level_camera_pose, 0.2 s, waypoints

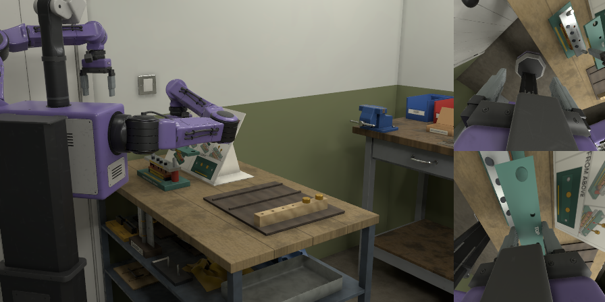R -186 471 1846, 0 100 -1, 84 1 54, 50. L -473 261 1835, 0 100 0, 97 0 -23, 94. Base. Camera 621, 0 26 97, 100 1 0
R454618712500600499584501554050 L382565709500600500597500477094 B500500500

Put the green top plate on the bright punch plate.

R437618721500600500583500555039 L382565708500600500597500477094
